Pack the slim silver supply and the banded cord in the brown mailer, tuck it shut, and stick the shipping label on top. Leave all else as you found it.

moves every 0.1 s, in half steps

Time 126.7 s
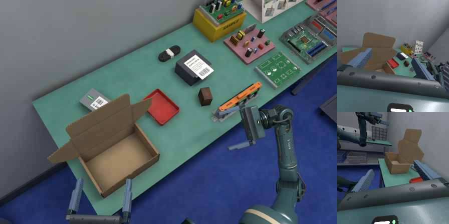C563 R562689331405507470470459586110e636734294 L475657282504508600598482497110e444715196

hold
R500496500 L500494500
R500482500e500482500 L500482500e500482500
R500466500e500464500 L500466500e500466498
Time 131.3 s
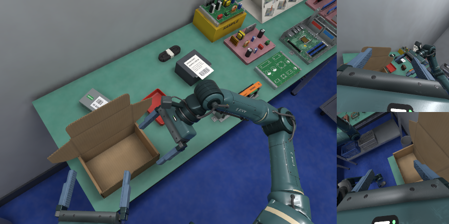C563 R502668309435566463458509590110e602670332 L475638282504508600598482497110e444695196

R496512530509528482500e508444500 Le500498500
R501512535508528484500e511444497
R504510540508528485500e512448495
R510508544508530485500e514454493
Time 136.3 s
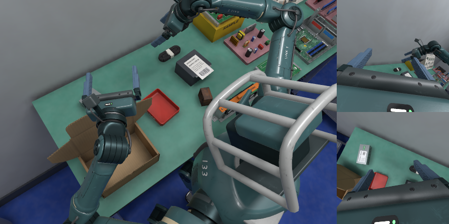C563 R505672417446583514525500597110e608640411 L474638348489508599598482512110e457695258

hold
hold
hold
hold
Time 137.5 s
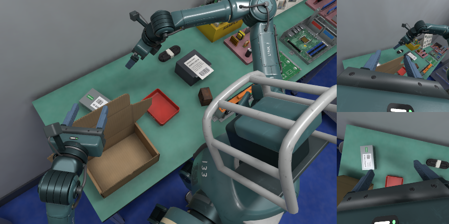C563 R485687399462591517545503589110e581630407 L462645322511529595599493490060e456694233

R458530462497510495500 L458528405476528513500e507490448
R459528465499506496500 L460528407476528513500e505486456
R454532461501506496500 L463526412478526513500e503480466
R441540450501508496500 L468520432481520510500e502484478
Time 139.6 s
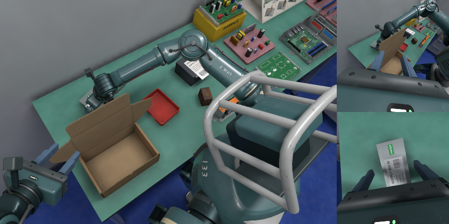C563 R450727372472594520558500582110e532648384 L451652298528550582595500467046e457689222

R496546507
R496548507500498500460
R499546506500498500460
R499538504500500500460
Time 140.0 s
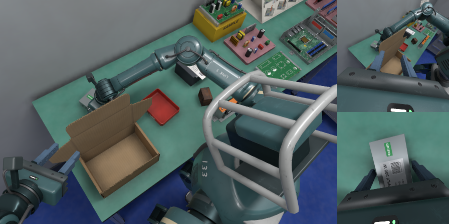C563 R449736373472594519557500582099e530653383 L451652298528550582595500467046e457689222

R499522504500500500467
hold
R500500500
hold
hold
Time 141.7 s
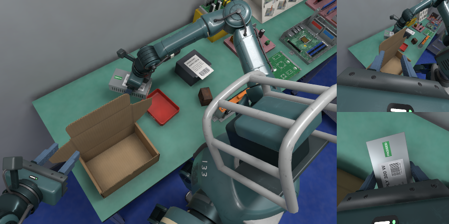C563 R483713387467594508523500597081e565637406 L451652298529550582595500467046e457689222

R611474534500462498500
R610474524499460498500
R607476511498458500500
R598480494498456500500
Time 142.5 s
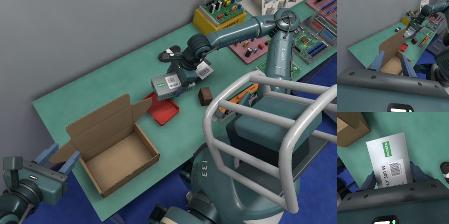C563 R523705380468594486459499591081e609647412 L451652298528550582595500467046e457689222

R537492435498466500500e511500497
R522494446500474500500
R515496448500478500500
R513496441498478500500
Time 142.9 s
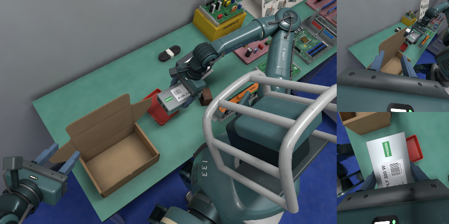C563 R527705369472594481443499582081e610646412 L451652298528550582595500467046e457689222

R506496421498474500500
R497496400500470500500e421454494
R478498393500474500500e392442487
R460500397500480500500e372444476
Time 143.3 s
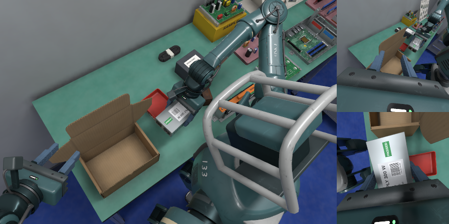C563 R525705347477594475427500568081e594637411 L451652298528550582595500467046e457689222

R439502406e361454461
R421502414500498502500e362464448
R406502424500506502500e375474441
R395504434500512502500e384486435
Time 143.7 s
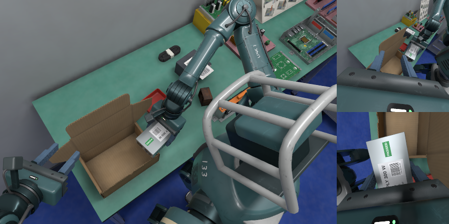C563 R510707331478594475426500567081e564629401 L451652298528550582595500467046e457689222

R391504441500516502500e397496433 L500500500
R390502445500518502500e408502431
R392502448499518504500e419510430
R397502449499516504500e428514432
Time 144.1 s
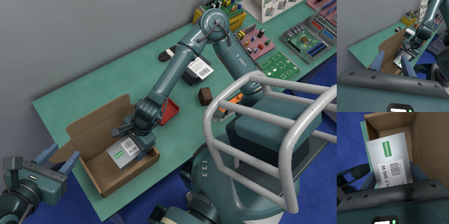C563 R484709317475594478435500576081e542629386 L451652298528550582595500467046e457689222

R423500462500512502500e449514448
R450496477500508502500e470508465
R471496491500506502500e486506484
R482494497e492502490
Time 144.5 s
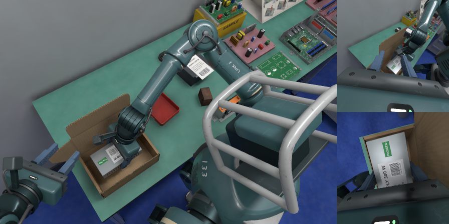C563 R474710312473594480439500579081e534632378 L451652298528550582595500467046e457689222

R492494500e499498496
hold
hold
hold
R500518500
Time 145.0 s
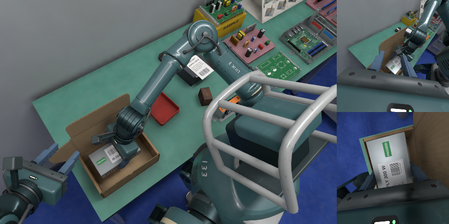C563 R474710312473594480440500580081e534632377 L451652298528550582595500467046e457689222

R500544502
R500564502
R500572502
R501574502
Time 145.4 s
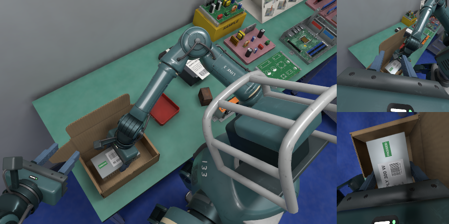C563 R473723312473594480440500580081e530638376 L451652298528550582595500467046e457689222

R501566502
R500548502
R500530500e490512489
R502520500
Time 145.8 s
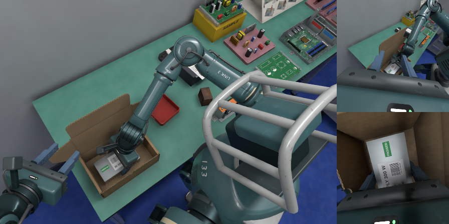C563 R473736313473594480440500580081e527644374 L451652298528550582595500467046e457689222

R502516500500500502500
R502510500
hold
hold
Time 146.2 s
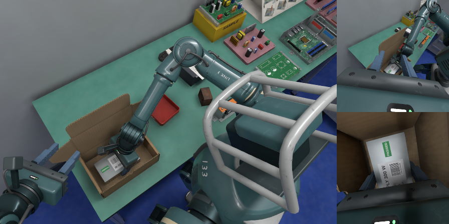C563 R473737312473594478440501580081e527645375 L451652298528550582595500467046e457689222

R502510500504500499513
hold
R502504500
R501492502
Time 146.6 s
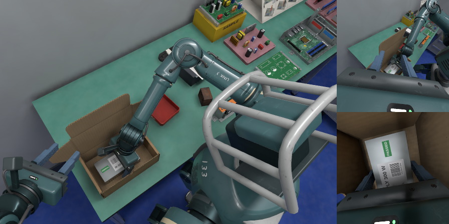C563 R473738312473594479440500580094e526646374 L451652298528550582595500467046e457689222

R502472500
R500450500
R500424500
R504408501500500500485
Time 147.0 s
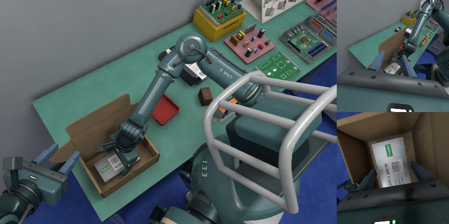C563 R473728313473594480440500580094e529640376 L451652298528550582595500467046e457689222

R515414508
R527430515498500501500
R544442523
R562450532498500501500e561458544
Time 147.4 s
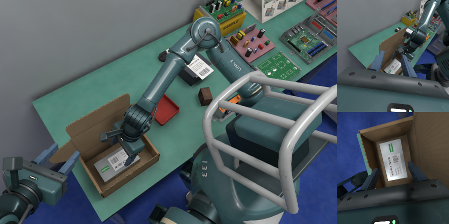C563 R479711316472594479440500580079e538631382 L451652298528550582595500467046e457689222

R578454543497500503500e577460553
R591452550497500503500e595466563
R595450555495500503500e607478566
R594450559495498503500
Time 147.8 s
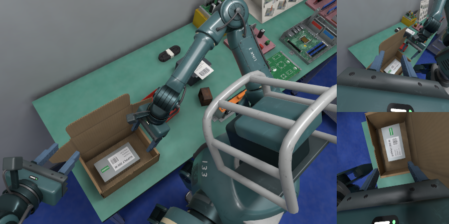C563 R496702324469592477440500580079e558624395 L451652298529550582595500467046e457689222

R584456567497498503500
R573462576497500503500
R556470589496500501500
R539476599496498501500
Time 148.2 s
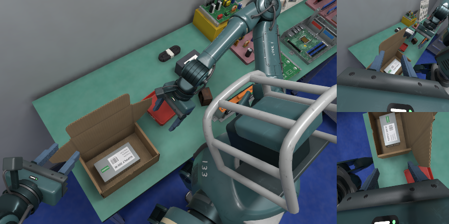C563 R514691342465590474439500579079e586630408 L451652298528550582595500467046e457689222

R520486608495498503500e605560527
R501494616497498503500
R484502618498498501500
R474510617498500501500
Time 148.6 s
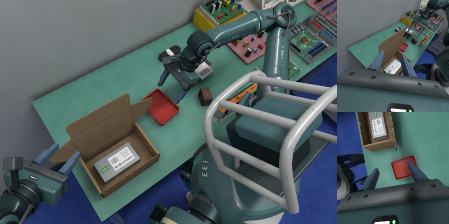C563 R515689366463588470438500578079e604642412 L451652298528550582595500467046e457689222

R467514620497500503500
R466516617497500503500
R469520614497500503500
R475524615497500503500e486512505
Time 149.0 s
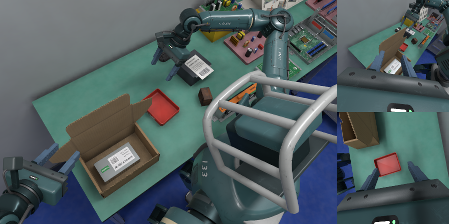C563 R509693392461586468438501578079e605649414 L451652298528550582595500467046e457689222

R485526616499500504500e489510503
R496530614499500504500e486516505
R509536612497500505500e490522506
R519540610497498505500e493520504
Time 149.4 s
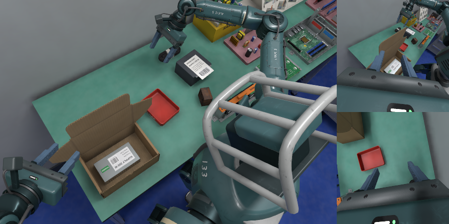C563 R508699417458584466437501578079e602652415 L451652298528550582595500467046e457689222

R534544603497498505500
R543546598497500505500
R552548594497500505500
R553550590497500505500
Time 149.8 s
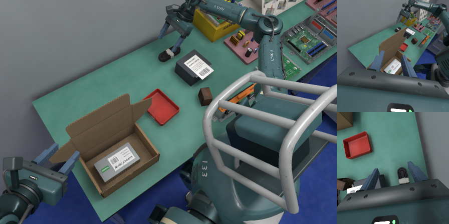C563 R517709440455581463437501578079e601658416 L451652298528550582595500467046e457689222

R545552575497500505500
R533552558
R518552535500498502500
R504550516
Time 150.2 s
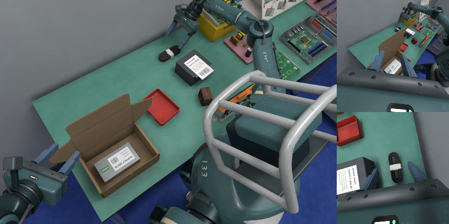C563 R525719452453579461437500577079e596664416 L451652298528550582595500467046e457689222

R498546501
R493538496
R495526497
R497516497
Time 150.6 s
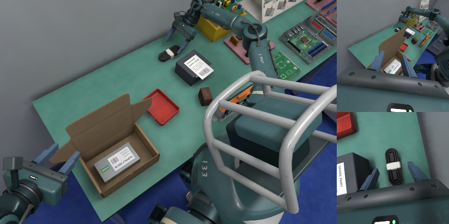C563 R524729453453579461436500577079e594668416 L451652298528550582595500467046e457689222

hold
hold
hold
R495516497
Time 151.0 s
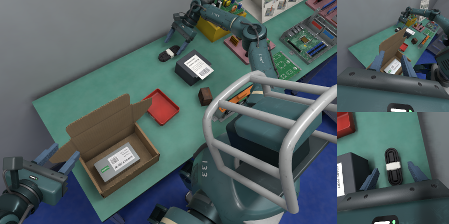C563 R524730452453579461436500577079e594668416 L451652298528550582595500467046e457689222

R488530491500502500460
R485536488500502500460e490504499
R488532489500500500460e487508501
R493518494500500500461e494506499
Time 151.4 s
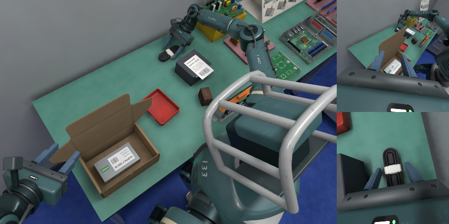C563 R521737450453579461437500577060e592670416 L451652298528550582595500467046e457689222

R498508500
hold
hold
hold
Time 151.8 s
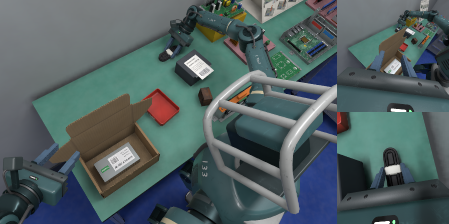C563 R521738450453579461437500578041e591670416 L451652298528550582595500467046e458689221

hold
R500476500
R500450500
R499430496500498500500
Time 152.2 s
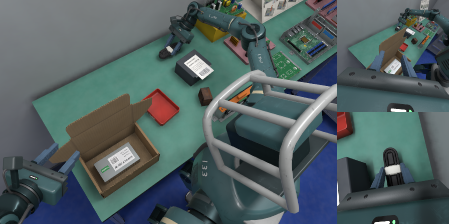C563 R521733450453579461437500578041e593668416 L451652298528550582595500467046e458689222

R499426489500496500500
R496436476500490500500
R491452461500484500500
R487468439500474500500
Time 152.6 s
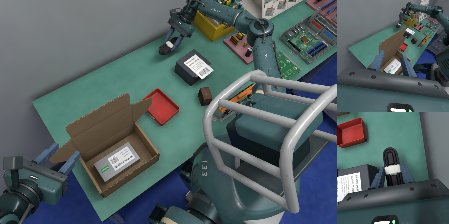C563 R520719445456579458431500573041e597662416 L451652298528550582595500467046e458689222

R482476423500468500500
R483480413498466500500
R487482406498468500500e502486499
R493486397500474502500e517486498
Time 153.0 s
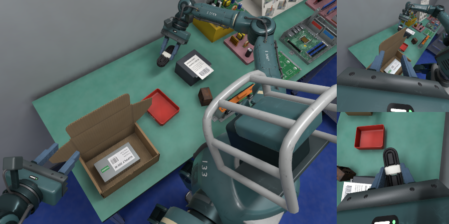C563 R516714423469579448415500552041e597660416 L451652298528550582595500467046e457689222

R499486384500478502500e523486498
R503488381498482500500
R506492380498488500500
R509494383500494500500
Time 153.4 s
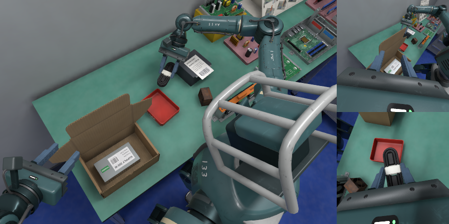C563 R516712400474579445409500542041e602658415 L451652298528550582595500467046e457689222

R514494382500496500500
R516496380
R514496382
R512496381e494488500
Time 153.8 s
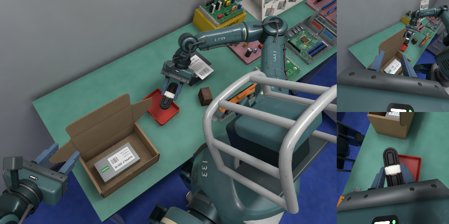C563 R519711371475579445408500540041e606657415 L451652298528550582595500467046e457689222

R507496382500504500500e479480501
R499496384500506500500e460478502
R488496384500510500500e434472500
R473496388500514502500e409462493
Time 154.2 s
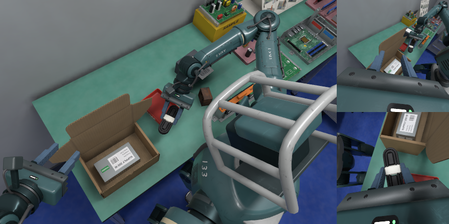C563 R519711348473580446410500544041e596652415 L451652298528550582595500467046e457689222

R455496394500520502500e388450484
R437496408500526502500e375442466
R421496422500530502500e374440451
R403496434500534502500e377448440
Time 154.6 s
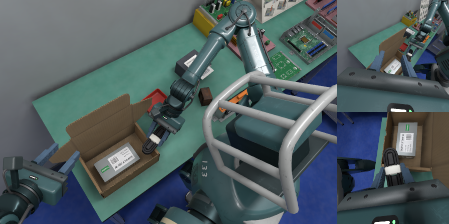C563 R507710327464580451419500559041e570640409 L451652298528550582595500467046e457689222

R390496445500536502500
R384496452499538504500
R390494455499538504500
R417494469500530502500e435502446
